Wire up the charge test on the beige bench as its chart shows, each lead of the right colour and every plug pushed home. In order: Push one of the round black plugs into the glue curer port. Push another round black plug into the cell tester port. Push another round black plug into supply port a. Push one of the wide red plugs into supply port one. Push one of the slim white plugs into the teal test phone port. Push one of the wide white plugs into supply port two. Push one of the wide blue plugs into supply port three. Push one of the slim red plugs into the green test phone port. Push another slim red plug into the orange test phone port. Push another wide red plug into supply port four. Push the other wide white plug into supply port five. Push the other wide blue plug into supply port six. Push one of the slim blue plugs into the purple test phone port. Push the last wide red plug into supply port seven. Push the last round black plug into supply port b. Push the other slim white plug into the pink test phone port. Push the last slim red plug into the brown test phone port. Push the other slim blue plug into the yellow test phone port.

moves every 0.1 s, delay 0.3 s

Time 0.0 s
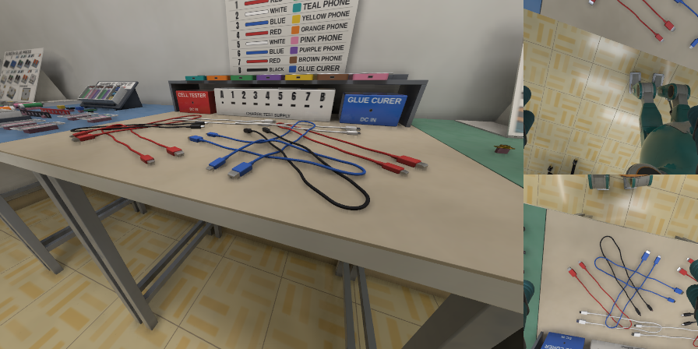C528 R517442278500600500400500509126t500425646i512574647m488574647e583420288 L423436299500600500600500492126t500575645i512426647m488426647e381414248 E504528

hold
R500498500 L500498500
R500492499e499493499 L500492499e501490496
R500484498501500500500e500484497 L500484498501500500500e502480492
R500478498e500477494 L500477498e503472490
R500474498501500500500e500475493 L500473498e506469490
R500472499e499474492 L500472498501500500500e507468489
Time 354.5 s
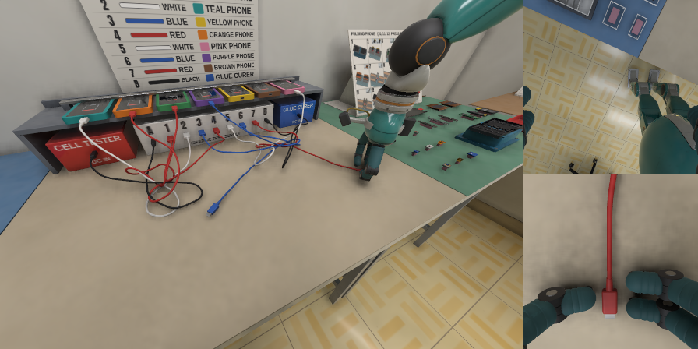C540 R560565331500600500538500593022t500480629i512519630m488519630e610451315 L399442213500600500570500571126t500575645i512426647m488426647e433402148 E454539

hold
Rt500504501i500497501m500497501
R500503500i500496501m500496501
R500501500
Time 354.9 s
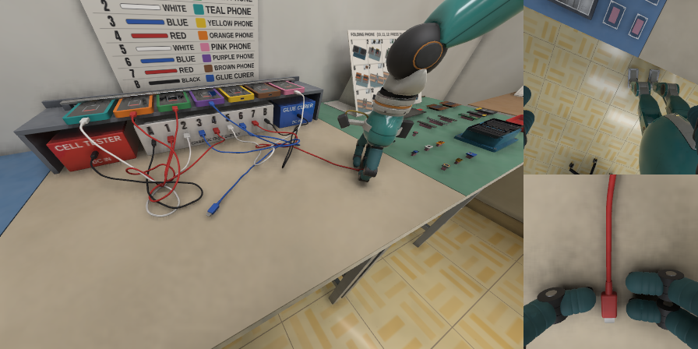C539 R560565331500600500538500593022t500480628i512519629m488519629e610453316 L399442213500600500570500571126t500575645i512426647m488426647e433402149 E454539

R500501499t500501500i500499500m500499500
R500501499t500507496i500494497m500494497
Rt500512493i500490495m500490495
Rt500513493i500489495m500489495
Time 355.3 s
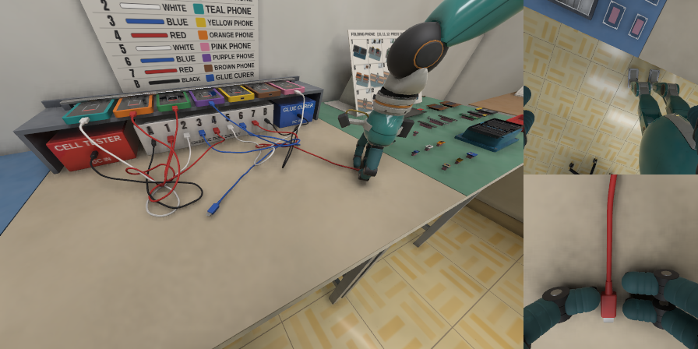C539 R560565331500600500538500593015t500484629i512516630m488516630e610452316 L399442213500600500570500571126t500575645i512426647m488426647e433402149 E454539

Rt500512494i500490496m500489496
Ri500491496m500488495
Rt500513493i500490496
R500500501t500513492i500489495m500487494
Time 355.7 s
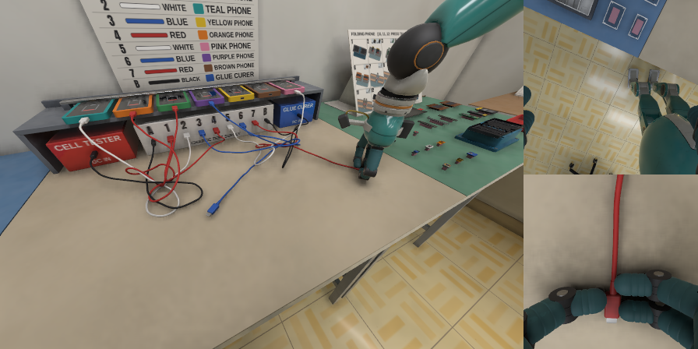C539 R560565331500600500538500593006t500488627i512511628m488513628e610452316 L399442213500600500570500571126t500575645i512426647m488426647e433402149 E454539

R500496500t500514492m500486494
R500492500t500514491i500489494m500486493
R500486500
R500482500t500515490i500488493m500485492
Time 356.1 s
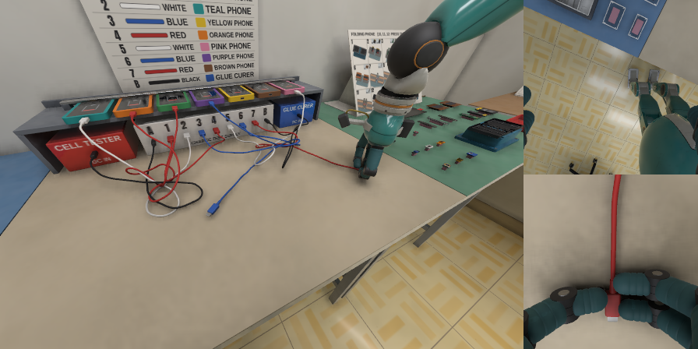C539 R560565331500600500538500593005t500489628i512510629m488513630e610452316 L399442213500600500570500571126t500575645i512426647m488426647e433402149 E454539

R500480500
R500482499
R500486500
R500489500
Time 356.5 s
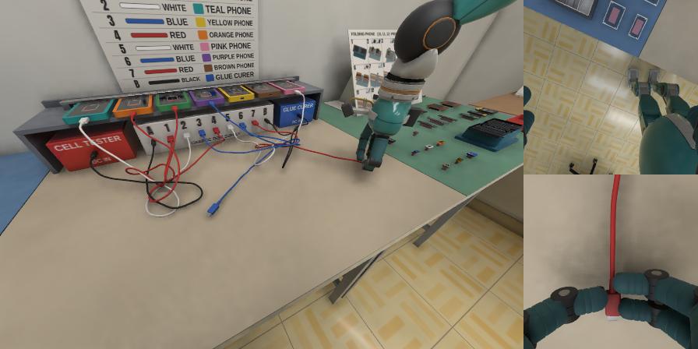C539 R560558331499600501538500593005t500489628i512510630m488513631e610447314 L399442213500600500570500571126t500575645i512426647m488426647e433402149 E454539

R500494500
hold
hold
hold
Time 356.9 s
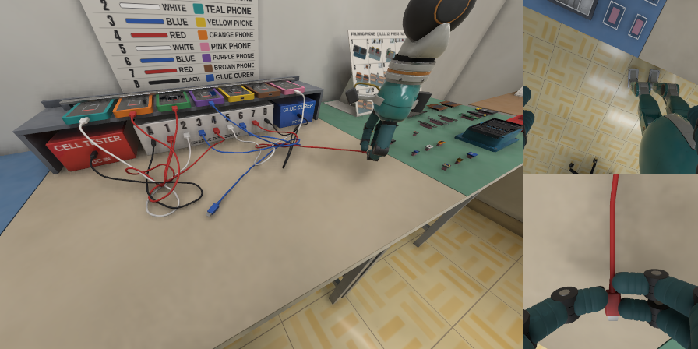C539 R560552331499600500538500593005t500489629i512510630m488513631e609440312 L399442213500600500570500571126t500575645i512426647m488426647e433402149 E454539

R500500500
R499498501500497499500
R497495503500492499500
R495492507500484500500
R493488510499476500500
R491483513499470500500
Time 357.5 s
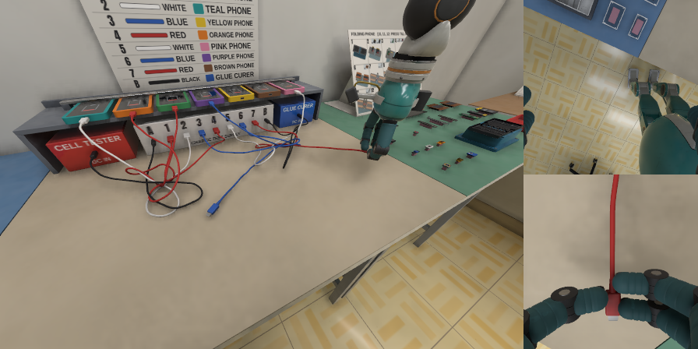C539 R560552331500600500536500593005t500489629i512510630m488513631e609440312 L399442213500600500570500571126t500575645i512426647m488426647e433402149 E454539

R489480515500464500500
R488478516500460500500
R487478516499460500500
R486479516499460500500
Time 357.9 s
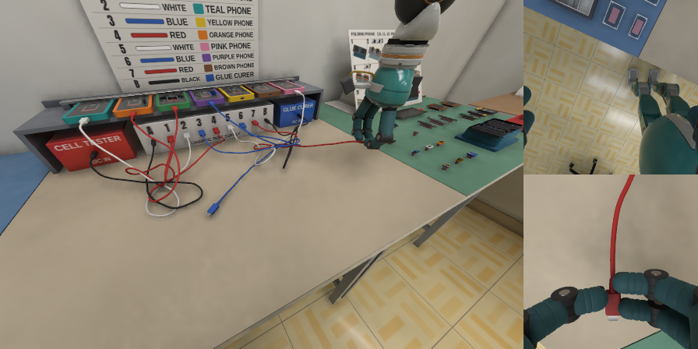C539 R557547335500600500504500600005t500489629i512510630m488513631e609440312 L399442213500600500570500571126t500575645i512426647m488426647e433402149 E454539

R485481517500461500500
R484485517500463500500
R481489516500467500500
R477493517500468499500
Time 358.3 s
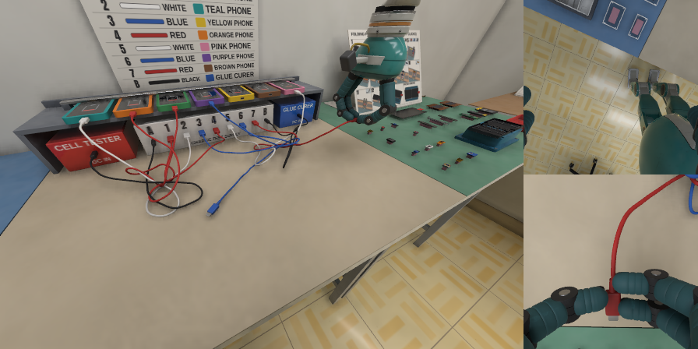C539 R551537342500600499447500585005t500489629i512510630m488513631e609440312 L399442213500600500570500571126t500575645i512426647m488426647e433402149 E454539

R471496520500466499500
R466497522499463499500e477537523
R464497523499462500500e470533522
R465497522500463500500
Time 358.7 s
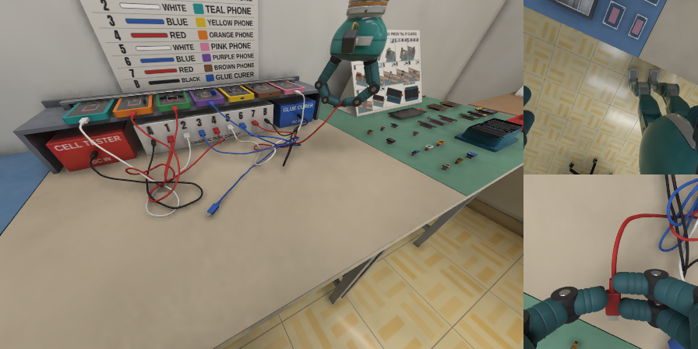C539 R543532350501600500412501547005t500489629i512510630m488513631e606450318 L399442213500600500570500571126t500575645i512426647m488426647e433402149 E454539

R468497520501466500500
R471502519500470499500
R473504523500476499500
R477508526501483500500
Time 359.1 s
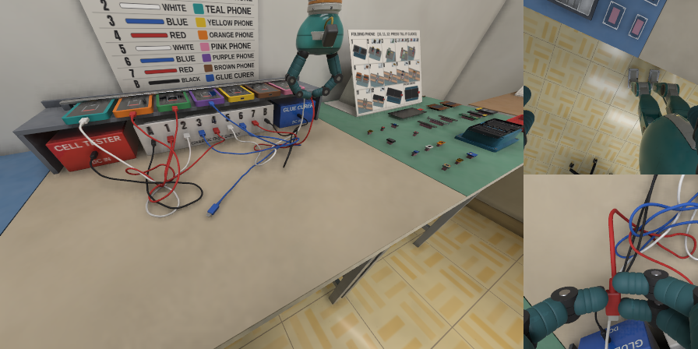C540 R528530360501600499400501493005t500489629i512510630m488513631e595465327 L399442213500600500570500571126t500575645i512426647m488426647e433402148 E454539

R483512527501491500500
R488512523
R492509516
R496505510
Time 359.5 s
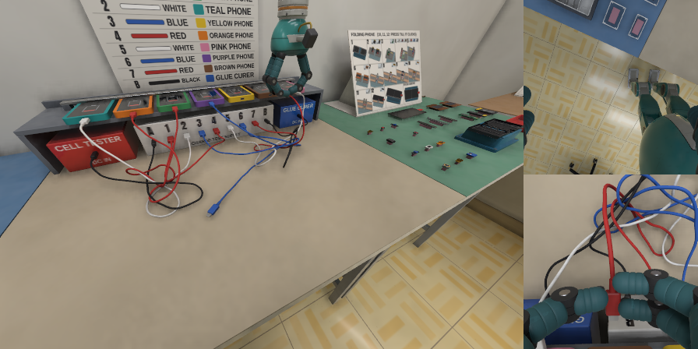C540 R517533369503600499410502457005t500489629i512510630m488513631e580473333 L399442213500600500570500571126t500575645i512426647m488426647e433402149 E454539

R498502504
hold
hold
hold
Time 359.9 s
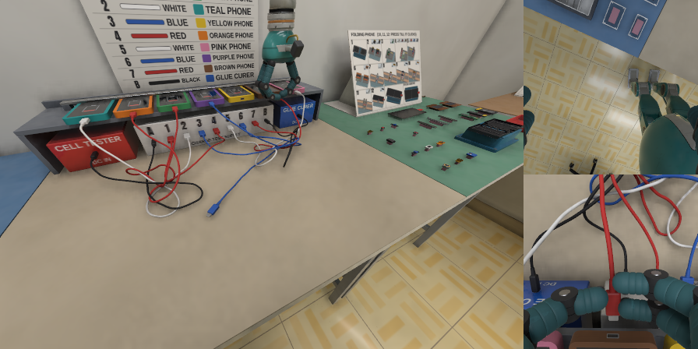C539 R513536377503600500411503455005t500489629i512510630m488513631e573476334 L399442213500600500570500571126t500575645i512426647m488426647e433402149 E454539

hold
hold
R500502501
hold
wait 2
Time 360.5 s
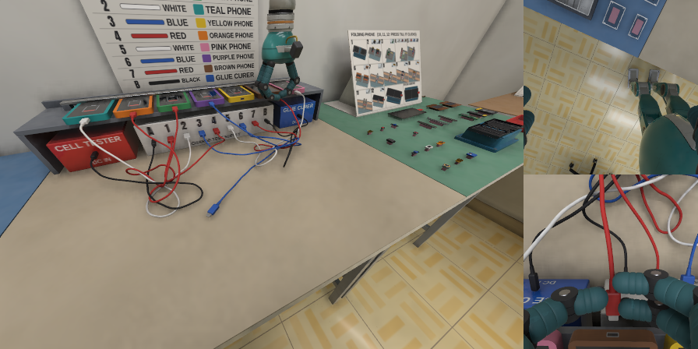C539 R513537377503600500411503455005t500489629i512510630m488513631e573476334 L399442213500600500570500571126t500575645i512426647m488426647e433402149 E454539

R498500502500500501500
R497499505
R497499506500501501500
R497499506
R498500505
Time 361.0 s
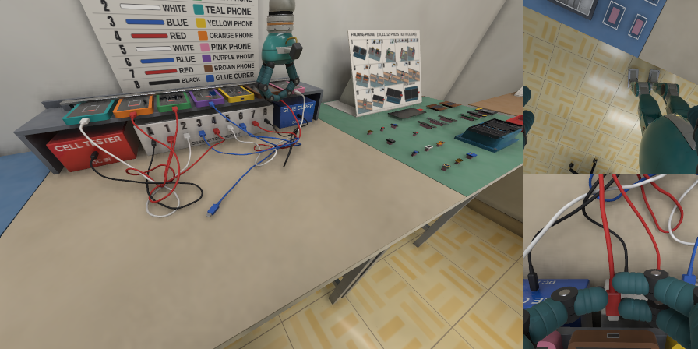C539 R512537378502600500411502455005t500489629i512510630m488513631e572477334 L399442213500600500570500571126t500575645i512426647m488426647e433402149 E454539

R499501504
R499502503
R498502503
R498501503
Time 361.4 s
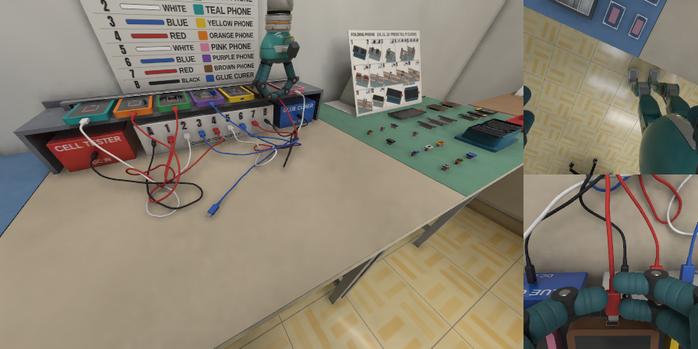C539 R511537380502600500410501456005t500489629i512510630m488513631e570477335 L399442213500600500570500571126t500575645i512426647m488426647e433402149 E454539

R498501503
R498501504
R497500505
R497500506
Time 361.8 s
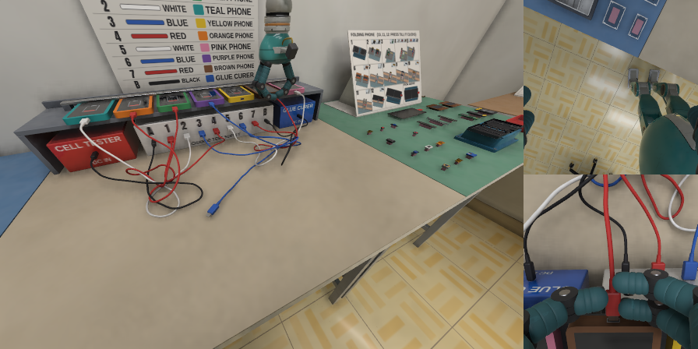C539 R511537382502600500410502456005t500489629i512510630m488513631e569477335 L399442213500600500570500571126t500575645i512426647m488426647e433402149 E454539

R497501507
R496501507
R497500507
R497500507
